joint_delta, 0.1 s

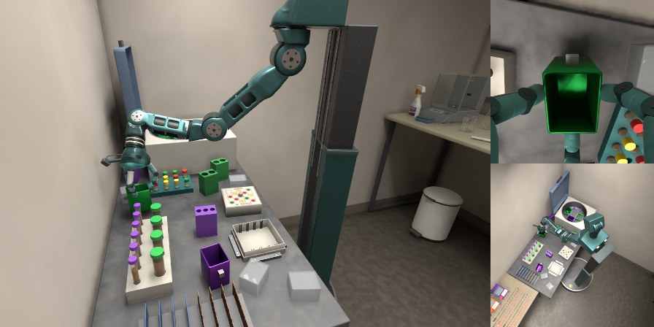R joints -5 41 62 40 -95 104, 594 120 112, 1 0 -100, -4 -100 0, 61, tips 0 -40 152, 35 20 152, -32 18 152. Torso joints 702. Base. Camera 222 957 610, -1 -91 -42, -100 0 3

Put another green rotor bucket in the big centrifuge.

R520492605504440584485t500513497i483490495m513492496
